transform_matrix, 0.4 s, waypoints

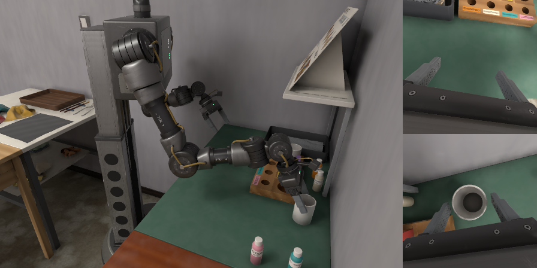R 625 -403 81, 47 -19 -86, -38 -92 0, 80. L 374 87 123, 55 -35 -75, -53 -85 0, 110. Base. Camera 287 -1082 668, -1 89 -45, 100 1 1
right matrix: 0.798 -0.381 0.467 0.625 -0.332 -0.924 -0.188 -0.403 0.503 -0.005 -0.864 0.081; gripper: 0.080
left matrix: 0.640 -0.532 0.554 0.374 -0.400 -0.847 -0.351 0.087 0.656 0.003 -0.755 0.123; gripper: 0.110
base: 0.000 0.000 0.000

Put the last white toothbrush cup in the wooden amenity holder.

right matrix: 0.799 -0.381 0.465 0.633 -0.333 -0.924 -0.187 -0.406 0.501 -0.006 -0.865 0.062
left matrix: 0.640 -0.532 0.554 0.374 -0.399 -0.847 -0.351 0.087 0.656 0.003 -0.755 0.123
